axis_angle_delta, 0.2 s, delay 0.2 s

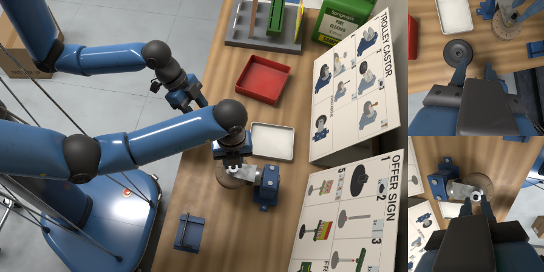R 587 50 140, 7 2 -100, -96 -28 -7, 24. L 475 180 136, 54 -19 -82, -34 -94 0, 42. Base. Camera 615 -342 962, -13 48 -87, 98 21 -3

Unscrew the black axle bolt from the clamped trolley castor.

right position: 0.3 0.0 -1.8; rotation: -0.05 0.44 -0.90 9.9
left position: 0.0 0.0 0.0
base: 0.0 0.0 0.0
